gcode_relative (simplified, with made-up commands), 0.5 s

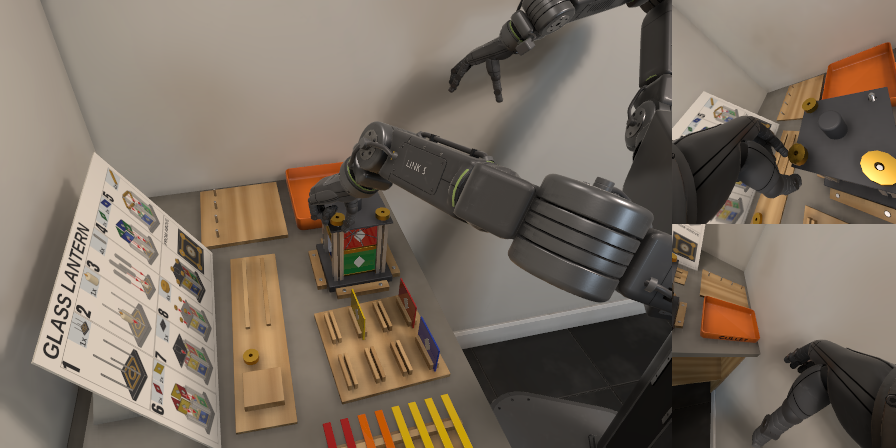R 399 -307 251, 0 0 -100, 95 -32 0, 81, tips 13 -10 103, 18 89 104, 3 90 105, -11 90 102, -24 88 86. L 607 66 166, 0 0 -100, -95 31 0, 15, tips 13 -19 104, 13 -58 105, 5 -36 62, -8 -33 55, -18 -33 50. Base. Camera 450 691 695, 19 -75 -64, -97 -23 -1

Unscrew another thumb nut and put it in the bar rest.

T1 G91 G1 X0.3 Y-0.8 Z-0.3
T2 G91 G1 X-1.9 Y-7.3 Z-0.3 A0.0 B0.0 C0.0 S15.3
T2 M100 (index) 0.3 -1.0 -0.1
